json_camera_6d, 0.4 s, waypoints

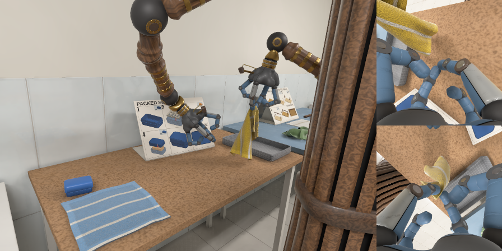R 300 -86 1052, -23 90 37, 69 -12 72, 2, tips 0 -10 178, 34 0 132, 3 12 179, -34 0 132. L 114 62 1090, 71 68 17, -1 25 -97, 0, tips 0 8 178, 34 0 132, 0 -8 176, -34 0 132. Base. Camera 1292, 4 -96 -27
{"right": {"position": [0.300, -0.086, 1.052], "rotation": [-0.691, -0.414, 0.593, 0.686, -0.118, 0.718], "gripper": 0.002, "thumb": [0.000, -0.010, 0.178], "index": [0.034, 0.000, 0.132], "middle": [0.003, 0.012, 0.179], "ring": [-0.034, 0.000, 0.132]}, "left": {"position": [0.114, 0.062, 1.090], "rotation": [0.704, -0.686, -0.184, -0.007, 0.252, -0.968], "gripper": 0.000, "thumb": [0.000, 0.008, 0.178], "index": [0.034, 0.000, 0.132], "middle": [0.000, -0.008, 0.176], "ring": [-0.034, 0.000, 0.132]}, "base": [0.000, 0.000, 0.000]}

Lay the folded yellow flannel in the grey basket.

{"right": {"position": [0.277, -0.124, 1.027], "rotation": [-0.304, -0.445, 0.842, 0.930, 0.055, 0.364], "gripper": 0.000, "thumb": [0.000, -0.007, 0.177], "index": [0.034, 0.000, 0.132], "middle": [0.000, 0.003, 0.174], "ring": [-0.035, 0.000, 0.132]}, "left": {"position": [0.124, 0.042, 1.106], "rotation": [0.500, -0.803, -0.324, -0.192, 0.262, -0.946], "gripper": 0.000, "thumb": [0.000, 0.007, 0.177], "index": [0.034, 0.000, 0.132], "middle": [0.000, -0.003, 0.174], "ring": [-0.034, 0.000, 0.132]}, "base": [0.000, 0.000, 0.000]}
